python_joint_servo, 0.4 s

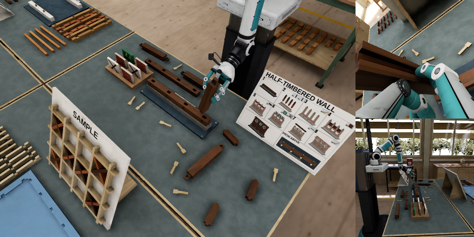R joints -32 44 131 -145 57 -3, 577 186 241, 88 -1 -47, -47 1 -88, 54, tips 0 28 100, 13 -2 146, 21 24 154, -26 36 156, -31 -7 156. Torso joints 863. Base. Camera 1174 564 1007, -43 -41 -81, -68 73 -1
arm.servo_j([-0.565, 0.760, 2.287, -2.538, 1.002, -0.053])
arm.gripper.move(0.054)
arm.move_thumb(0.000, 0.028, 0.100)
arm.move_index(0.013, -0.002, 0.146)
arm.move_middle(0.021, 0.024, 0.154)
arm.move_ring(-0.026, 0.036, 0.156)
arm.move_little(-0.031, -0.007, 0.156)
torso.move(0.863)
base.move(0.000, 0.000, 0.000)

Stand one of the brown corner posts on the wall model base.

arm.servo_j([-0.567, 0.815, 2.264, -2.549, 1.034, -0.030])
arm.gripper.move(0.038)
arm.move_index(0.000, 0.002, 0.138)
arm.move_middle(0.012, 0.020, 0.151)
arm.move_ring(-0.016, 0.030, 0.154)
arm.move_little(-0.015, -0.003, 0.151)
